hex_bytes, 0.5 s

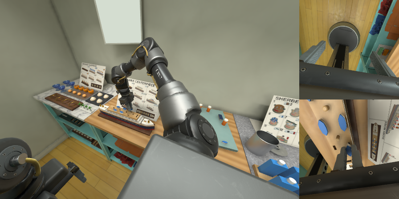R -146 497 575, 15 99 -7, 40 0 92, 13. L -228 362 51, 0 100 0, 45 0 89, 110. Base. Head -63 35. Camera 631, 0 58 81, 100 0 0

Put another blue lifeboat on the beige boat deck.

80580783680680081CEFB800800800800800800000800800800800800
